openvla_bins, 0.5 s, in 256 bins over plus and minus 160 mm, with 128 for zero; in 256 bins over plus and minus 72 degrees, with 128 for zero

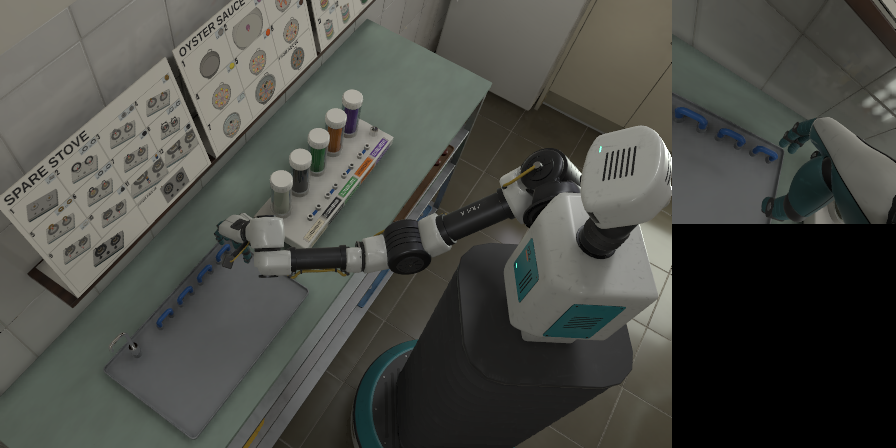R -251 62 1535, -7 50 86, -74 -61 29, 66, tips 15 6 125, 24 88 125, 6 87 126, -10 40 66, -21 39 60. Base. Camera 1485, 8 -51 -86

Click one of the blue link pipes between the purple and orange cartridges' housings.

126 165 134 130 111 99 177 128 128 128 128 128 128 128 128 128 128 128 128 128 128 128 128 128 128
